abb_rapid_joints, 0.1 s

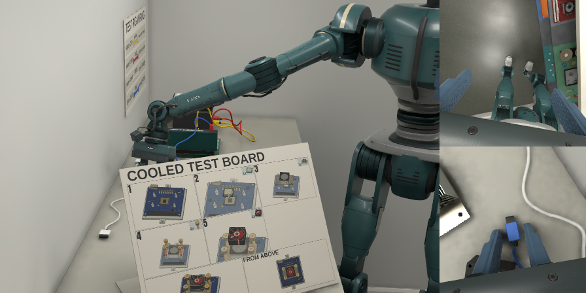R joints 74 22 115 46 112 63 92, 502 -605 15, 36 3 -93, 12 -99 1, 31. L joints 127 45 -103 120 -61 89 -108, 350 155 353, 0 0 -100, 0 -100 0, 110. Torso joints 492. Base. Camera 1779 314 678, -83 -45 -33, -49 87 3
T_ROB_R: MoveAbsJ [73.6,21.5,114.8,46.2,111.6,62.8,92.0], vmax, fine, tool0;
T_ROB_R: g_MoveTo 30.6;
T_ROB_L: MoveAbsJ [127.2,45.0,-103.3,119.9,-60.9,89.3,-108.2], vmax, fine, tool0;
T_ROB_L: g_MoveTo 110.0;
Set_torso [491.9];
Set_base [0.0,0.0,0.0];

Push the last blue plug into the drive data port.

T_ROB_R: MoveAbsJ [73.3,21.8,114.8,45.3,111.6,62.8,92.1], vmax, fine, tool0;
T_ROB_R: g_MoveTo 0.0;
T_ROB_L: MoveAbsJ [127.2,44.8,-103.3,119.8,-60.9,89.3,-108.2], vmax, fine, tool0;
